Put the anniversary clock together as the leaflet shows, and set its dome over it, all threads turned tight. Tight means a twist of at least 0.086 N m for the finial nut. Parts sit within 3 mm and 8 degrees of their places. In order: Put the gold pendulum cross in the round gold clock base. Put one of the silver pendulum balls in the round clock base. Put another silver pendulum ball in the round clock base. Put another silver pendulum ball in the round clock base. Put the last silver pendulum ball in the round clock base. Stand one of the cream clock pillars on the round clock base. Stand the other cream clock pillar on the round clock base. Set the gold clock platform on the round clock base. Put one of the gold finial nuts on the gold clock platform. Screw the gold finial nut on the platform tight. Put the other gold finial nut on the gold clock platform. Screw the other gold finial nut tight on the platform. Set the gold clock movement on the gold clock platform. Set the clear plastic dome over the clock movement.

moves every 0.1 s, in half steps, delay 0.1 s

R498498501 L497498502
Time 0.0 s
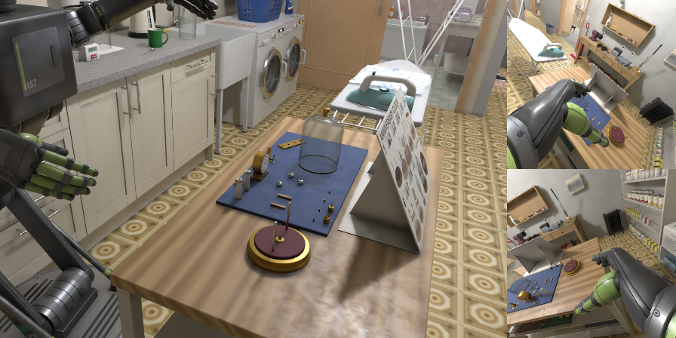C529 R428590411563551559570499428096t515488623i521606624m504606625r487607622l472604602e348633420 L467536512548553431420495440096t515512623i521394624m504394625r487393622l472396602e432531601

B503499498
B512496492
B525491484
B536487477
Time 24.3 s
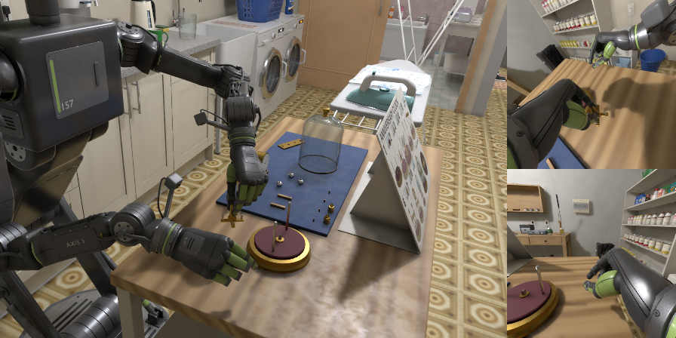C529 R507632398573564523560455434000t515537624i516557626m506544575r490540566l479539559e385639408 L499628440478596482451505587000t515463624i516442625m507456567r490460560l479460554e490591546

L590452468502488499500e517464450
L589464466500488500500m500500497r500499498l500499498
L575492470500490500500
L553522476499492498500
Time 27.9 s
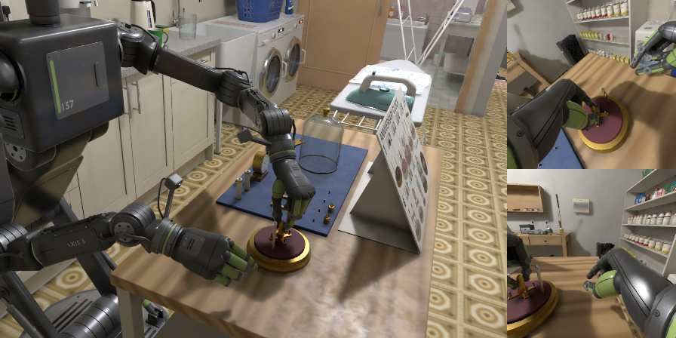C529 R507632398573564523560455434000t515537624i516557626m506544575r490540566l479539559e385639408 L524632431483596477434506575000t515463624i516442625m507455563r490457556l478459551e492590532

hold
L497486502
L497474502
L498478501
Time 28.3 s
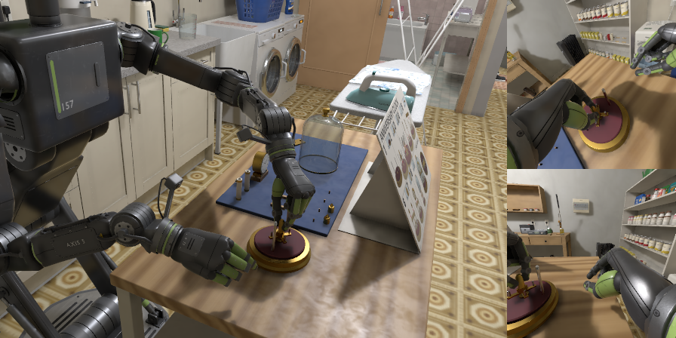C529 R507632398573564523560455434000t515537624i516557626m506544575r490540566l479539559e385639408 L524631431483596477434506575000t515463624i516442625m507455563r490457556l478459551e492590533

L498490501
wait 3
L498500501
L498500501497502499500
L498500501496502498500
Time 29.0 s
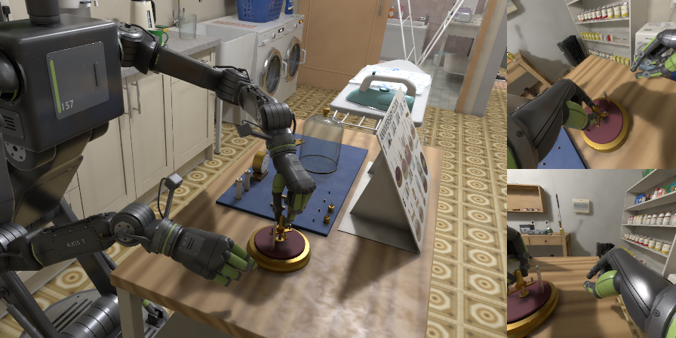C529 R507632398573564523560455434000t515537624i516557626m506544575r490540566l479539559e385639408 L524629431483596477434506575000t515463624i516442625m507455563r490457556l478459551e492589533

L498502501498502497500
L497504502
L497504502
L498506501
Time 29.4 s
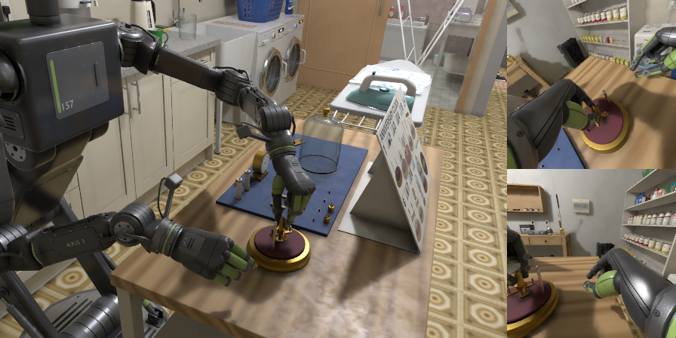C529 R507632398573564523560455434000t515537624i516557626m506544575r490540566l479539559e385639408 L524630431484596476435508576000t515463624i516442625m507455563r490457556l478459551e492590534

L498508501
L497508499
L498508501
L498510501
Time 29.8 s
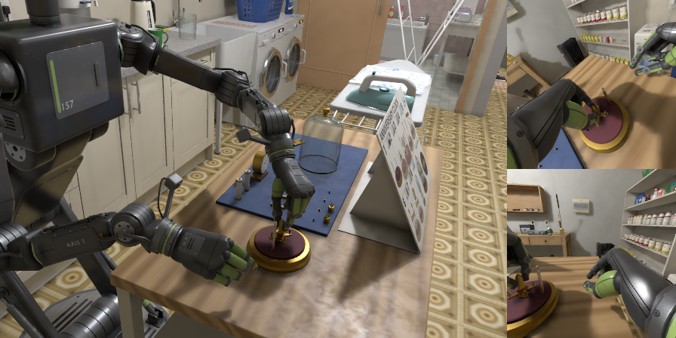C529 R507632398573564523560455434000t515537624i516557626m506544575r490540566l479539559e385639408 L524632431484596476435508576000t515463624i516442625m507455563r490457556l478459551e492591533

L498496501
L497494502
hold
hold
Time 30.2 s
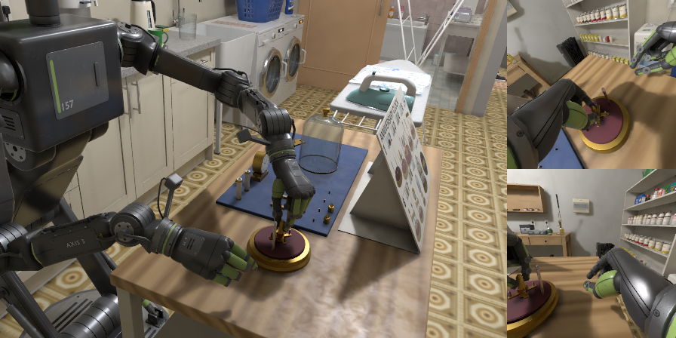C529 R507632398573564523560455434000t515537624i516557626m506544575r490540566l479539559e385639408 L524632431484596476435508576000t515463624i516442625m507455563r490457556l478459551e492591533

hold
hold
L497486502499500498500
L497476502
L498480501
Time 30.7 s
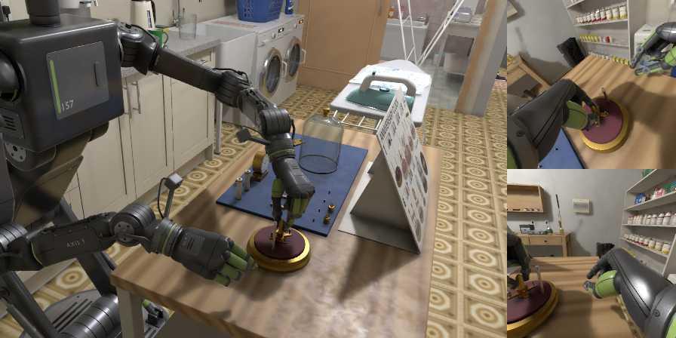C529 R507632398573564523560455434000t515537624i516557626m506544575r490540566l479539559e385639408 L524631431484596476435508576000t515463624i516442625m507455563r490457556l478459551e492591534

hold
L498496501
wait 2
L498498501
L497500499499500498500
L497504499498500497500
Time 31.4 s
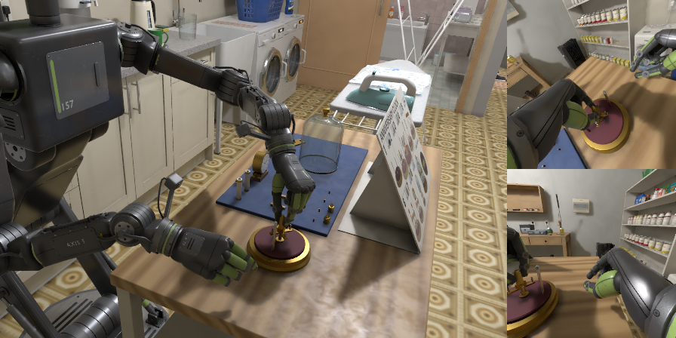C529 R507632398573564523560455434000t515537624i516557626m506544575r490540566l479539559e385639408 L524629431485596476435509576000t515463624i516442625m507455563r490457556l478459551e492590534

L498506501
L499508503
L497508502
L497510502
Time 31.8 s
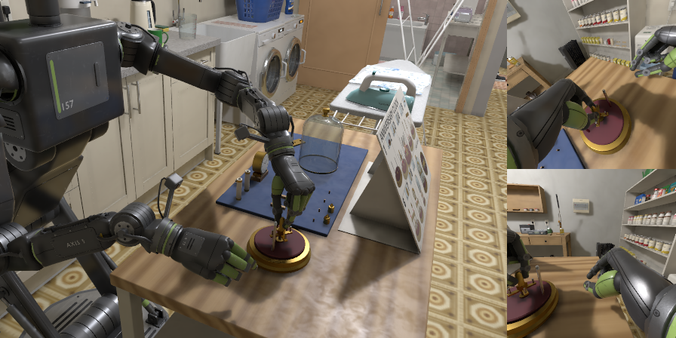C529 R507632398573564523560455434000t515537624i516557626m506544575r490540566l479539559e385639408 L524631431486596475435511576000t515463624i516442625m507455563r490457556l478459551e492591534

L498498501
L498496501
hold
hold
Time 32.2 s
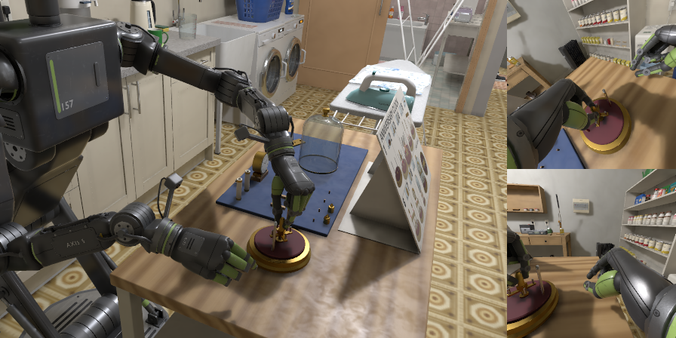C529 R507632398573564523560455434000t515537624i516557626m506544575r490540566l479539559e385639408 L524631431486596475435510576000t515463624i516442625m507455563r490457556l478459551e492591534

hold
hold
L497490502
L498486501
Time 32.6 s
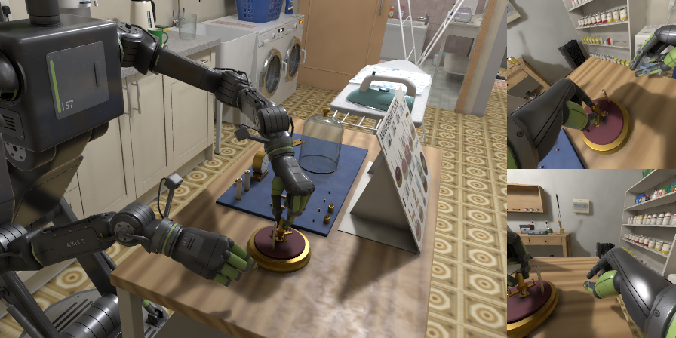C529 R507632398573564523560455434000t515537624i516557626m506544575r490540566l479539559e385639408 L524631431486596475435510576000t515463624i516442625m507455563r490457556l478459551e492591534

L498488501
hold
L498496501
hold
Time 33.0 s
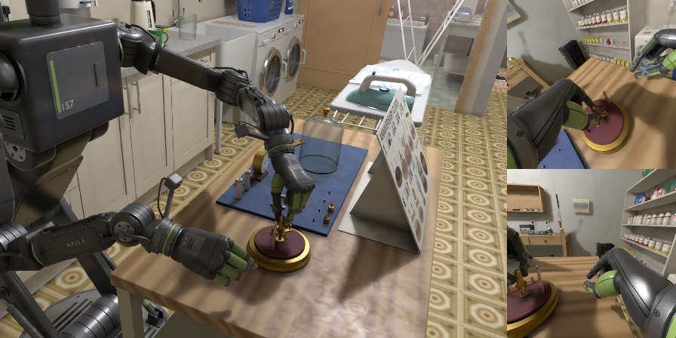C529 R507632398573564523560455434000t515537624i516557626m506544575r490540566l479539559e385639408 L524629431486596475435510576000t515463624i516442625m507455563r490457556l478459551e492590534

Lt501487496
L498500501499498498500
L497502502499496498500
L497506502
L497506502
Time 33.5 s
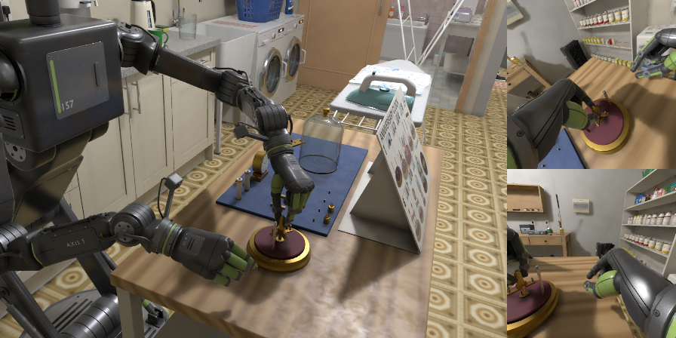C529 R507632398573564523560455434000t515537624i516557626m506544575r490540566l479539559e385639408 L524629431487596474434511574000t515463624i516442625m507455563r490457556l478459551e492591535

L497506499
L497504499502500499500
L497502499507498491500
L496500500512498486500
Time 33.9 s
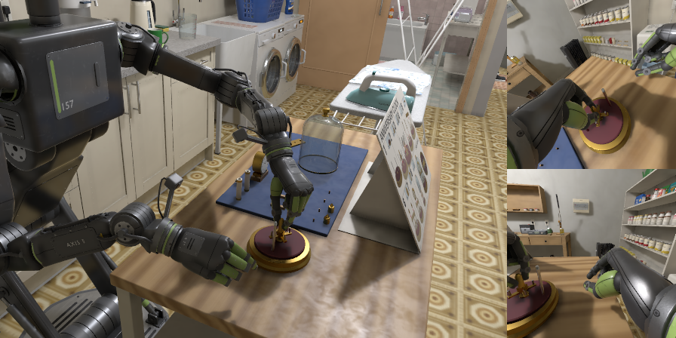C529 R507632398573564523560455434000t515537624i516557626m506544575r490540566l479539559e385639408 L524631431488596475434511574000t515463624i516442625m507455563r490457556l478459551e492591534

L495498499515498482500
L495500496515498482500
L496502498514496485500
L497502499513498487500
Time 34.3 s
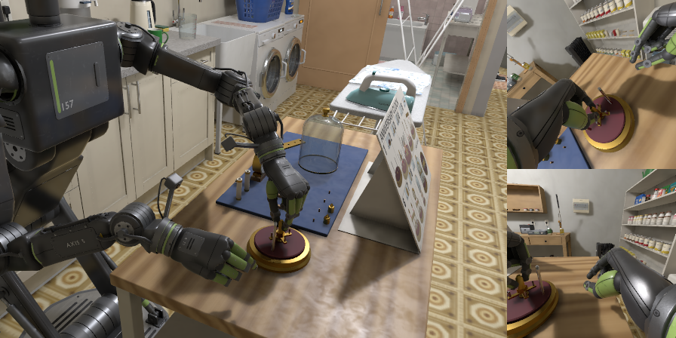C529 R506632398573564523560455434000t515537624i516557626m506544575r490540566l479539559e385639408 L523632431501599486434511575000t515463624i516442625m507455563r490457556l478459551e492590531

L496504500507500491500
L498506501
hold
hold
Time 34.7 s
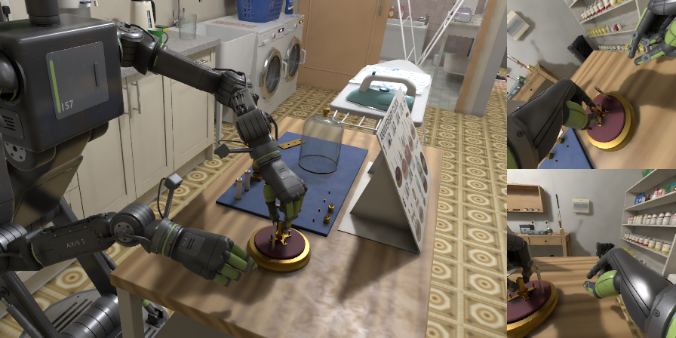C529 R507632398573564523560455434000t515537624i516557626m506544575r490540566l479539559e385639408 L523633431506599490434511575000t515463624i516442625m507455563r490457556l478459551e492590530

hold
Lt501490497i502511496
Lt500497499i500504499
Lt500501500i500499500
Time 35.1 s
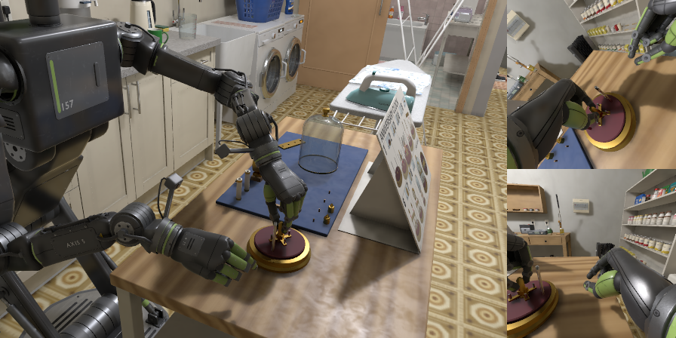C529 R507632398573564523560455434000t515537624i516557626m506544575r490540566l479539559e385639408 L523633431505599490434511575000t515464624i516442625m507455563r490457556l478459551e492590530

Lt500503500i500497500
L498496501t500505500i499495500
Lt500506500i499494500m500502503r500500503l500500503
Li499496500m500501503r500501504l500501503
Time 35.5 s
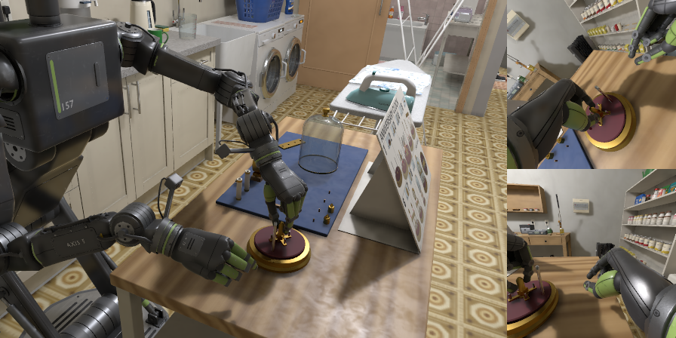C529 R507632398573564523560455434000t515537624i516557626m506544575r490540566l479539559e385639408 L523633431505599490434511575006t515468624i515438625m507455563r490457556l478459551e492590530

Lt500502500i500499500m500501508r500502507l501502506
L498486501t500502500i500499500m500500505
L498466501t500502500i500499500r500500504l500500503
L500442512500494500500m499500502r500500502l500500502
